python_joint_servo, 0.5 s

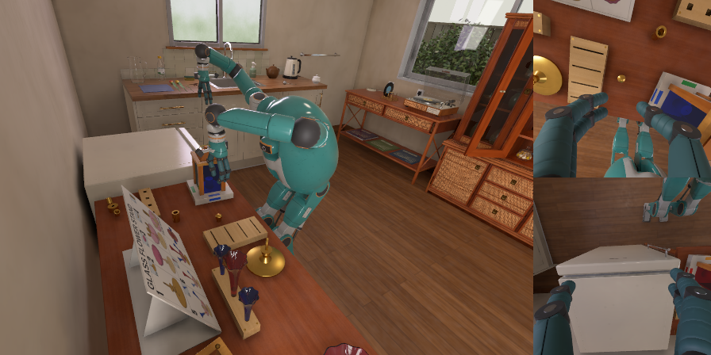R joints 101 119 -45 115 123 -111 -58, 324 -414 330, 0 0 -100, 0 100 0, 126, tips 0 -75 146, 12 74 147, -12 74 147. L joints 127 73 -88 103 -70 89 -24, 495 205 214, -1 0 -100, 18 -98 0, 39, tips 0 29 145, 12 -27 146, -12 -28 147. Torso joints 405. Base. Camera 818 1031 737, -47 -72 -51, -86 51 8
right.servo_j([1.758, 2.073, -0.786, 2.002, 2.146, -1.933, -1.013])
right.gripper.move(0.126)
right.move_thumb(0.000, -0.075, 0.146)
right.move_index(0.012, 0.074, 0.147)
right.move_middle(-0.012, 0.074, 0.147)
left.servo_j([2.216, 1.276, -1.535, 1.793, -1.215, 1.551, -0.419])
left.gripper.move(0.039)
left.move_thumb(0.000, 0.029, 0.145)
left.move_index(0.012, -0.027, 0.146)
left.move_middle(-0.012, -0.028, 0.147)
torso.move(0.405)
base.move(0.000, 0.000, 0.000)

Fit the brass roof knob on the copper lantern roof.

right.servo_j([1.756, 2.074, -0.789, 2.005, 2.145, -1.929, -1.014])
left.servo_j([2.003, 1.225, -1.636, 1.857, -1.414, 1.293, -0.258])
left.move_thumb(0.000, 0.028, 0.145)
torso.move(0.406)
